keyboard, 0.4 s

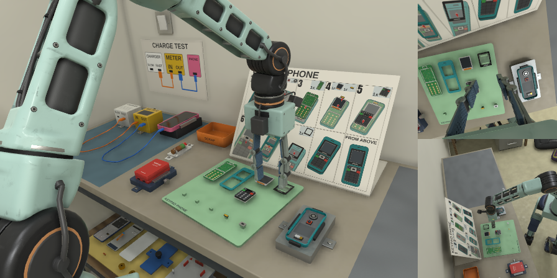R 110 413 635, 1 100 -1, 75 -1 -66, 53. Camera 493, -4 43 90, 100 9 0

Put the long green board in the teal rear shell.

> a59 f3 w72 e2
